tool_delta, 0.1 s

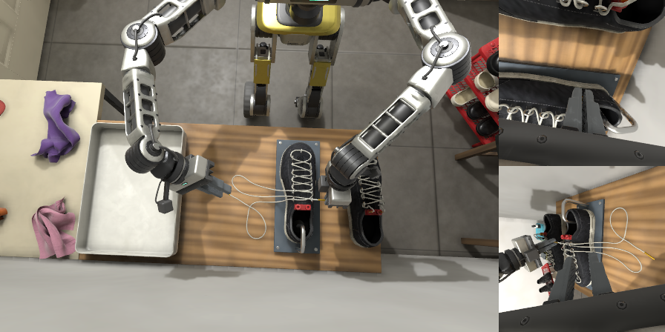R -72 768 81, 69 67 -28, -72 66 -21, 20. L 212 885 68, -1 95 -33, -5 -33 -94, 3. Base. Camera 1866, -1 98 18, 100 1 0

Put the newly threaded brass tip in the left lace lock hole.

R500500500 L532507467494510507497 B500500500
